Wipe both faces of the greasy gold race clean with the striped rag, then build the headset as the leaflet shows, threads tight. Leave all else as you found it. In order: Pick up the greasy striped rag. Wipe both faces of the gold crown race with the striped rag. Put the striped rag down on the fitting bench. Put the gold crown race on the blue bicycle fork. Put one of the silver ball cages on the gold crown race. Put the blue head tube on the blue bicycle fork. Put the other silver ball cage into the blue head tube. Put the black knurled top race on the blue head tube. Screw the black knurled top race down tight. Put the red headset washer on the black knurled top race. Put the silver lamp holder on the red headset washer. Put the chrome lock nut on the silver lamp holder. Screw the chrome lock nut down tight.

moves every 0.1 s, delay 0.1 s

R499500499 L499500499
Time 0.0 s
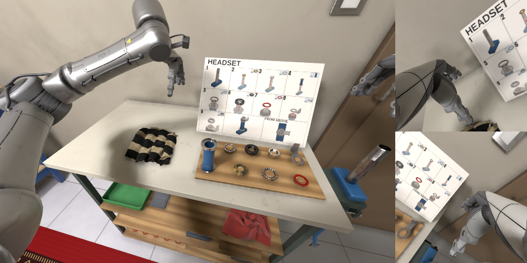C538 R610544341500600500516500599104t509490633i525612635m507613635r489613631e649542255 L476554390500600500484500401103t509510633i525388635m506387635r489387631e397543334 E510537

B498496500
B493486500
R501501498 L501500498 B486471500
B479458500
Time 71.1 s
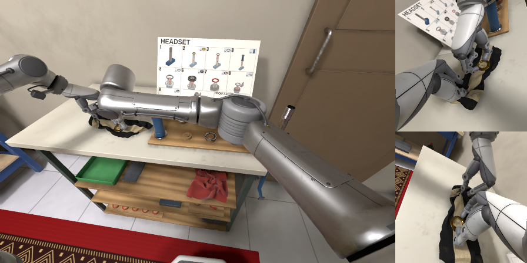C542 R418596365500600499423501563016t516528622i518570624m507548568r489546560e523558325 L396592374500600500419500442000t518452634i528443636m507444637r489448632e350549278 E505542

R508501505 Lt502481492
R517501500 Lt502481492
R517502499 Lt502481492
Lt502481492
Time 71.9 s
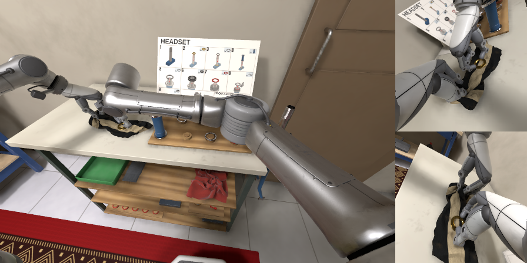C542 R421596367500600500423500563015t516528622i518570624m507548568r489546560e526558326 L396592374500600500419500442000t518452634i528443636m507444637r489448632e350549278 E505542

Lt502481492
Lt502481492
Lt502481492
Lt502481492
Lt502481492
Lt502481492
R502495498e501490501 Lt502481492
R502484498e501477502 Lt502481492
R505468498501501500500e504469503 Lt502481492
R511455497500502500500t501511497e508470502 Lt502481492
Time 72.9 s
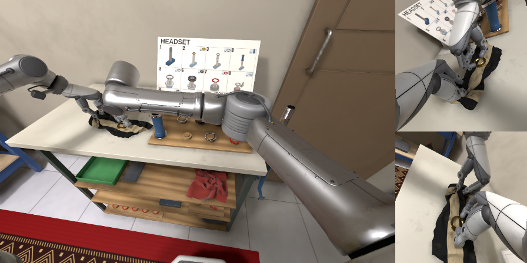C542 R421592367500600500423500563016t516527623i518570624m507548568r489546560e527551327 L396592374500600500419500442000t518452634i528443636m507444637r489448632e350549278 E505542

R519446496500503500500e513468503 Lt502481492
R527440494500504500500e520465503 Lt502481492
R536438492499505501500e528466504 Lt502481492
R546444490497506503500e540472504 L501501499t502481492
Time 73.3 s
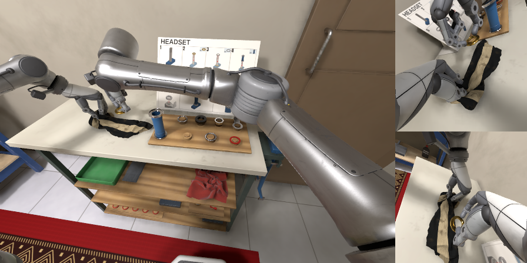C542 R429570365499600500426499567016t516527623i518570624m507548568r489546560e536538329 L396592374500600500419500442000t518452634i528443636m507444637r489448632e350549278 E505542

R556454490495506505500e548490506 Lt502481492
R566466489492506508500 Lt502481492
R571477489490505509500 Lt502481492
R574483488490505510500 Lt502481492
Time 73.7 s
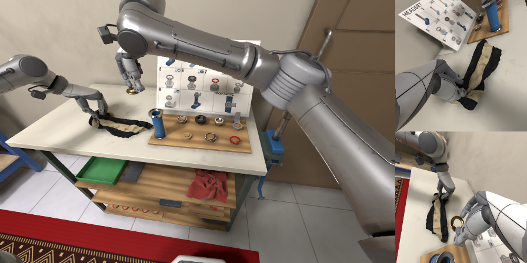C542 R448554362492600495431498573016t516527623i518570624m507548568r489546560e553537331 L396592374500600500419500442000t518452634i528443636m507444637r489448632e350549278 E505542

R574486487489505511500 Lt502481492
R575487487488505511500 Lt502481492
R575489487488504512500 Lt502481492
R574492488487504514500 Lt502481492
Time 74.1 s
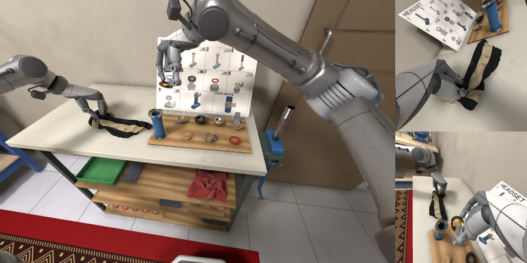C542 R481546356474595481438499578016t516527623i518570624m507548568r489546560e589546326 L396592374500600500419500442000t518452634i528443636m507444637r489448632e350549278 E505542

R574495488486503517500 Lt502481492
R573498488486502518500 Lt502481492
R573501488485502519500 Lt502481492
R572502488485502520500 Lt502481492
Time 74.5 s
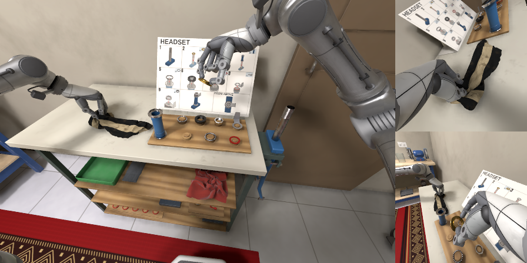C542 R505544352454583468441498581016t516527623i518570624m507548568r489546560e608557317 L395592374500600500419500442000t518452634i528443636m507444637r489448632e350549278 E505542

R571502488485502520500 Lt502481492
R567502488486501519500 Lt502481492
R557502490488501516500 Lt502481492
R543502492491501512500 Lt502481492
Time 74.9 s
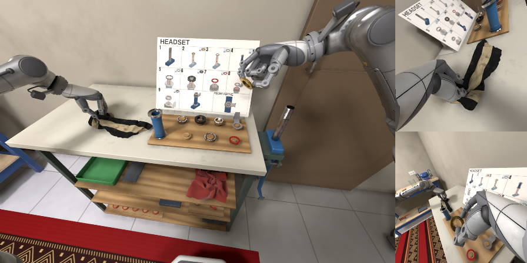C542 R532543347433560456444499583016t516527623i518570624m507548568r489546560e627571298 L395592374500600500419500442000t518452634i528443636m507444637r489448632e350549278 E505542

R526502495494500508500 Lt502481492
R512501497 Lt502481492
R503501499 Lt502481492
Lt502481492
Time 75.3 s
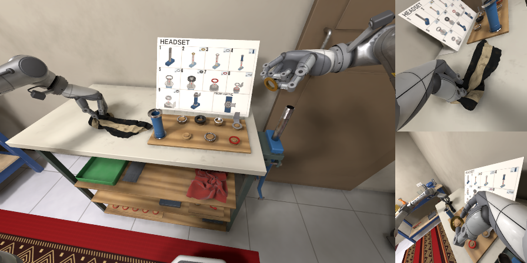C542 R544542345426547452445500584016t516527623i518570624m507548568r489546560e632576290 L395592374500600500419500442000t518452634i528443636m507444637r489448632e350549278 E505542

Rt501511497i501490496 Lt502481492
Lt502481492
Lt502481492
R500501499 Lt502481492
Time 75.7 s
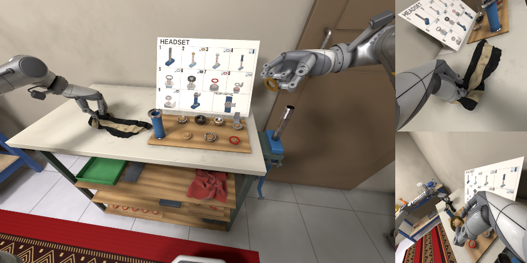C542 R544542345426547451445500583015t516528622i518570624m507548568r489546560e632576290 L395592374500600500419500442000t518452634i528443636m507444637r489448632e350549278 E505542

Lt502481492
Lt502481492
Lt502481492
Lt502481492
R499502499500500499500 Lt502482493i493516494m499509495
R489506499502502495500 Lt499496498i497503499m500497499r499488502
R478511500504505489500 Lt495524502i500480502m500477501r499473503
R464516501507508483500 Lt493541501i500458500m500456500r500455500
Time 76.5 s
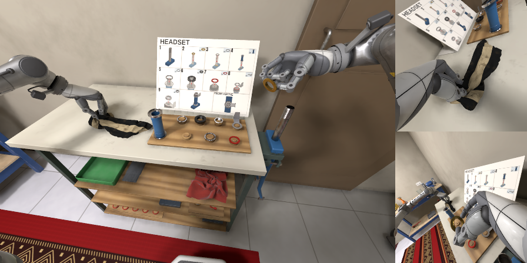C542 R542544345427549452446501584015t516528622i518570624m507548568r489546560e632576291 L395592374500600500419500442000t518452634i527442637m506444637r489446632e350549278 E505542

R454521502509510478500t501511497 Lt493544500i501462499m500463499r500465498
R448524502510511476500 Lt496527498i497477497
R447525502510511475500t501511497 L500500499i497492497m500493497r500492498
R447525502510511475500t501511497 Li498496499m500497499
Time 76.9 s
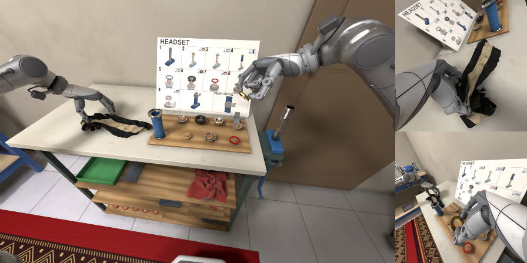C542 R523554347442576469459505591015t516528622i518570624m507548568r489546560e625563302 L395592374500600500419500442077t511496634i526403636m507402636r488402632e350549278 E505542

R446525502510512475500t501511497 L500499499
R446525501511512475500t501511497 L500498499
R448527501510511476500t501511497 L501496499
R455530501509509478500t501511497 L501487499
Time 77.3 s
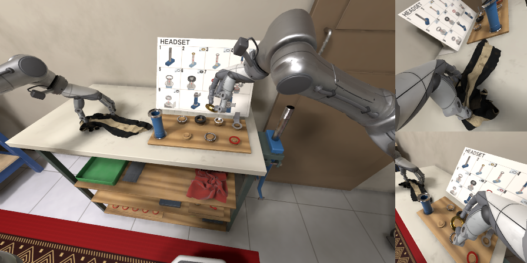C542 R505564349466593486473505596015t516528622i518570625m507548568r489546560e610555316 L395592374499600500419500442081t511497634i525400636m507400635r488400631e350549278 E505542

R463534501507508481500t501511497 L501478499
R474537501505507485500t501511497 L500469498
R482537500503506489500t501511497 L499465496
R488533500502504492500t501510497i502491496e476500507 L495460491e501494502
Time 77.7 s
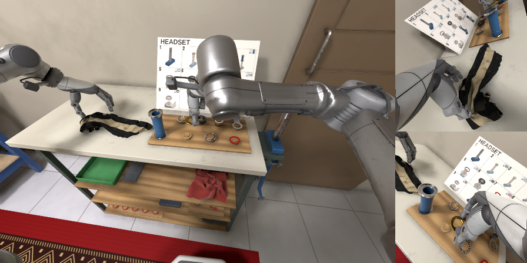C542 R491577350491600498485501599015t516528622i518570625m507548568r489546560e587550327 L395584374500600500419500442081t511497634i525400636m507400635r489400631e351547278 E505542

R492527499502503494500t500508497i501492497e484491504 L490455487e500481494
R496515499t500507497i501493497e491491502 L486454482e500483496
R499505498500501499500t500508498i501492497 L485454481e500477490
R501501499t500507498i501493497 L488465484
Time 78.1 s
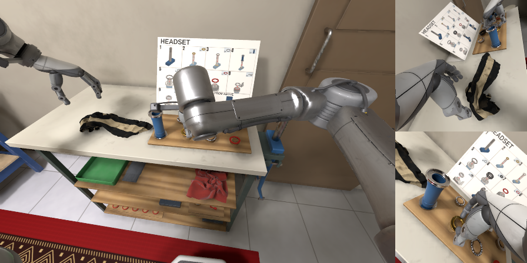C542 R487588350500600500490500600015t516528622i518570625m507548568r489546560e579549329 L391564369500600501418500442081t511498634i525400636m507400635r489400631e350538275 E505542

Rt500505499i501495498 L491473488
Rt500505499m500500501r500500501 L496487493
Rt500505499m500500502r500500502
Rt500505499
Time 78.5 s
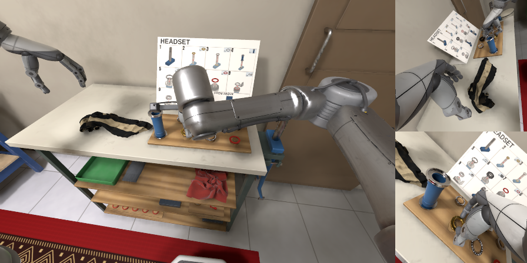C542 R487588351500600500490500600016t516528622i518570625m507548568r489546561e579549329 L387554365500600501419500442081t511498634i525400636m507400635r489400631e350534272 E505542

Rt500505498
Rt500505498
Rt500505499
Rt500505499
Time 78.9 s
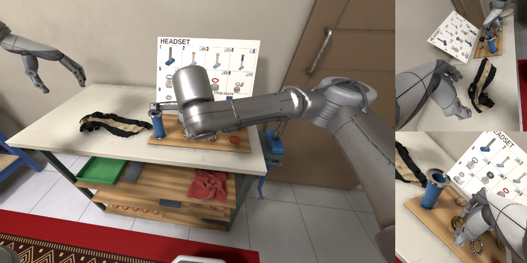C542 R487588350500600500490500600016t516528622i518570625m507548570r489546562e579549329 L387554365500600500419500442081t511498634i525400636m507400635r489400631e350534272 E505542

R501500499t500505499
Rt500505499
Rt500505499
Rt500505499
Rt500505499m500499501
R501501499t500505499
R500504499t500505499
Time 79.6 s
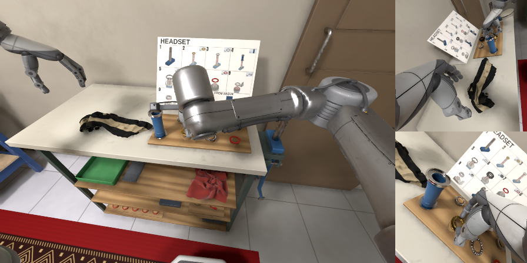C542 R487588350500600500490500600015t516528622i518570625m507548570r489546562e579549329 L388554365500600500419500442081t511498634i525400636m507400635r489400631e350534272 E505542

R500506499t499505499
R500508499t499505499
R501507499t499505499
R501506499t499505498
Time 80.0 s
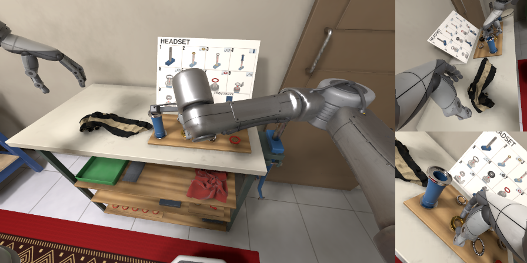C542 R487590350500600500490500600015t516528622i518570625m507547571r489546562e579550329 L388554365500600500419500442081t511498634i525400636m507400635r489400631e350534272 E505542

R501504499t499505498
R501503499t499505498
Rt499505499
Rt499505499
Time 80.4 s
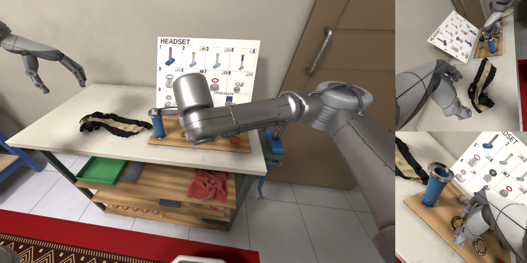C542 R487591350500600500490500600015t516528622i518570625m507547571r489546562e579551329 L388554365500600500419500442081t511498634i525400636m507400635r489400631e350534272 E505542

Rt499505499
Rt499505499
Rt499505499
Rt500503499i501497499
Rt500500499i500500501
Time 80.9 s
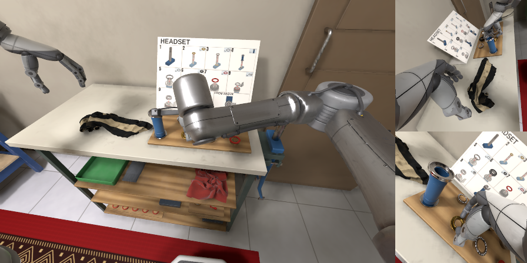C542 R487591350500600500490500600015t516528622i518570625m507547571r489546562e579551329 L388554365500600500419500442081t511498634i525400636m507400635r489400631e350534272 E505542

Rt500499500i500501500
hold
R501499500t500498500i500503499m500500501r500500501
R501498500t499494500i499507499m500499505r500498505
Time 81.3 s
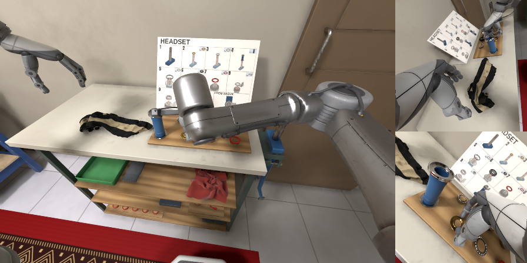C542 R487591351500600500490500600017t516527622i518571624m507547571r489546562e579551329 L388554365500600500419500442081t511498634i525400636m507400635r489400631e350534272 E505542

R500497499t499491501i499510499m500500506r500498506
R500495498t498491504i498510500m500500506r500498506
R500493498t499495502i499506500m500500505r500499504
R500491498r500500503
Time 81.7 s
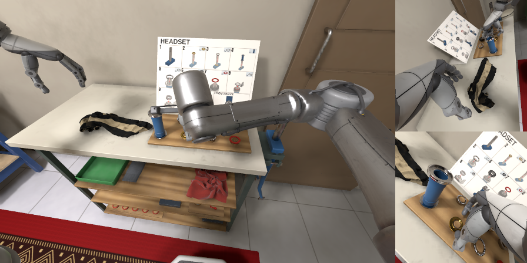C542 R487589350500600500490500600031t514517625i516582624m507547578r489544569e579550329 L388554365500600500419500442081t511498634i525400636m507400635r489400631e350534272 E505542

R499492497t500501498m500500502r500500502
hold
hold
hold
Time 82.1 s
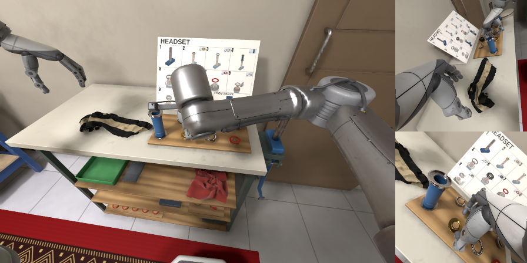C542 R487587350500600500490500600031t514518623i516583624m507547580r489544571e578548330 L388554365500600500419500442081t511498634i525400636m507400635r489400631e350534272 E505542

R500506499
R500512498
R500515498
R500513498
R500508499
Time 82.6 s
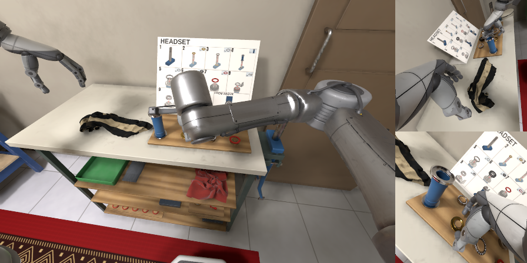C542 R486591350500600500490500600031t514518623i516583624m507547580r489544571e578552330 L388554365500600500419500442081t511498634i525400636m507400635r489400631e350534272 E505542

hold
R501501499
hold
Rt500501500i500498500
Rt501505500i501495500
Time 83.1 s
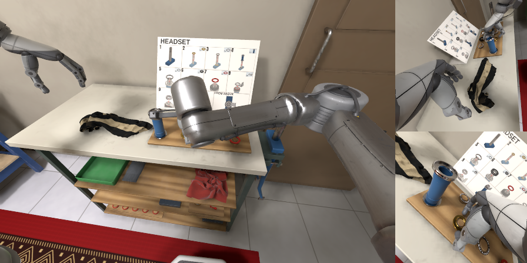C542 R486593350500600500490500600031t514518623i516583624m507547580r489544571e578552330 L388554365500600500419500442081t511498634i525400636m507400635r489400631e350534272 E505542

hold
Ri501496500
Ri500495500
Ri500495500
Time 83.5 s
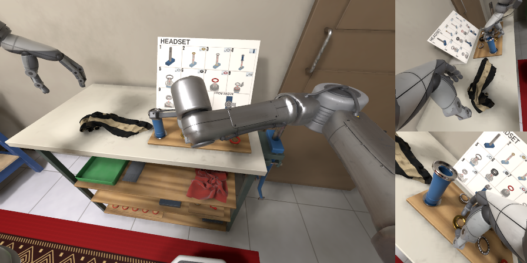C542 R486593350500600500490500600023t515523623i517577624m507547580r489544571e578552330 L388554365500600500419500442081t511498634i525400636m507400635r489400631e350534272 E505542

Rt500501500i500495500
Ri500499500
Rt501505499i501496499m500500499r500500499
Rt501506499i501495498m500500497r500500497
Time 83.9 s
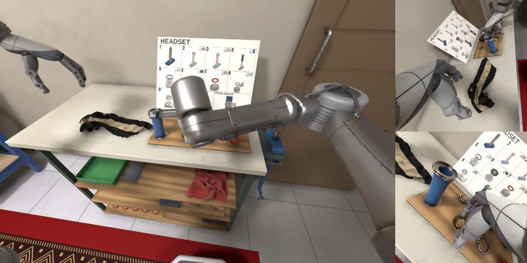C542 R486592350500600500490500600021t515523623i517574624m507547580r489544571e578552330 L388554365500600500419500442081t511498634i525400636m507400635r489400631e350534272 E505542

Rt501506499i501494498m500500496
Rt500506499r500500497
Rt501507499i501494499m500500497r500500497
Rt501508498i501494498m500500497r500500497
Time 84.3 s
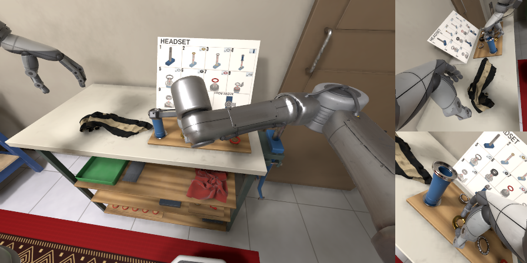C542 R486592350500600500490500600020t515524622i518573623m507547576r489544568e578552330 L388554365500600500419500442081t511498634i525400636m507400635r489400631e350534272 E505542

Rt501509498i501493498m500500497r500501497
Rt501509498i501492498m500500497
Rt501510498i501491497m500500497r500501498
Rt501511498m500500497r500501497
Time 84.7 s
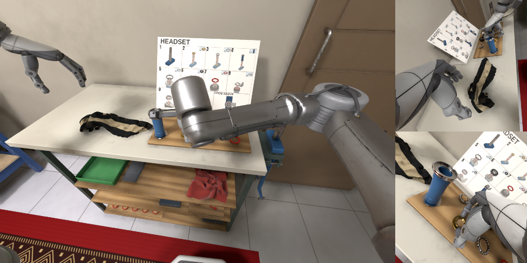C542 R486592350500600500490500600020t515524622i518573624m507547572r489545564e578552330 L388554365500600500419500442081t511498634i525400636m507400635r489400631e350534272 E505542

hold
Rt501511497i502490497m500501498r500501498
hold
hold
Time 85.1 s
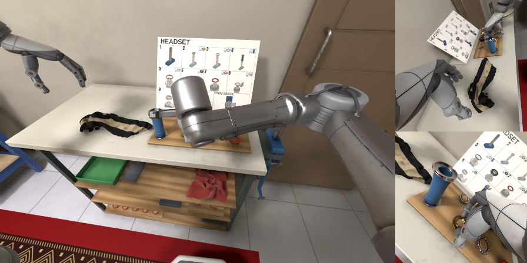C542 R486592350500600500490500600020t515524623i518573624m507548569r489546561e578552330 L388554365500600500419500442081t511498634i525400636m507400635r489400631e350534272 E505542

R501501499
R501500499t501511497m500501499r500501499
R501498499
R501497499t501509498i501492497
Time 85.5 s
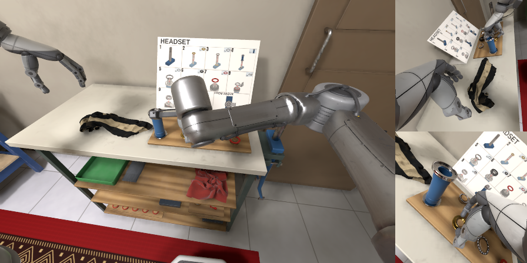C542 R486592350500600500490500600020t515524622i518573624m507549568r489546561e578552330 L388554365500600500419500442081t511498634i525400636m507400635r489400631e350534272 E505542

R501495499t501506499i500494498
R500493499t501505499i500495498m500499501r500499501
R500485499e501487501
R503477499m500499502e501480499
